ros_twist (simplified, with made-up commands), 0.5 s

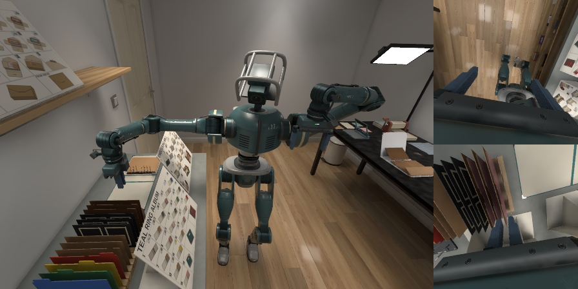R 393 -580 1099, -1 1 -100, -100 -7 1, 12. L 314 164 1269, 0 0 -100, 0 -100 0, 110. Base. Camera 991 -164 1649, -87 -4 -50, -5 100 2

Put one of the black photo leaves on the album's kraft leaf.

right_twist: {linear: {x: 0.000, y: 0.000, z: 0.000}, angular: {x: 0.00, y: 0.00, z: 0.00}}
right_gripper: {position: 0.012}
left_twist: {linear: {x: 0.000, y: 0.000, z: 0.000}, angular: {x: 0.00, y: 0.00, z: 0.00}}
left_gripper: {position: 0.110}
cmd_vel: {linear: {x: 0.015, y: 0.006}, angular: {z: 0.041}}
